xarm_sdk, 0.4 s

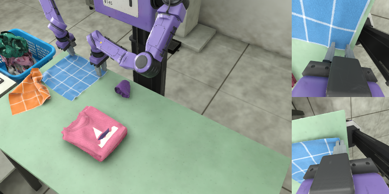R 225 -304 831, -21 0 -98, -98 -1 21, 2. L 241 -75 819, 0 0 -100, -100 -1 0, 34. Base. Camera 984 705 1835, -54 -36 -76, -55 84 0
right.set_servo_cartesian([225.1, -304.5, 830.9, 168.1, -0.2, -89.6])
right.set_gripper_position(16)
left.set_servo_cartesian([241.4, -75.0, 819.5, -179.9, -0.3, -89.3])
left.set_gripper_position(307)
base.move(0.0, 0.0, 0.0)

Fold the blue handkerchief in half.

right.set_servo_cartesian([225.3, -304.3, 830.9, 168.1, -0.3, -89.6])
right.set_gripper_position(0)
left.set_servo_cartesian([241.4, -75.1, 812.8, -180.0, -0.4, -89.3])
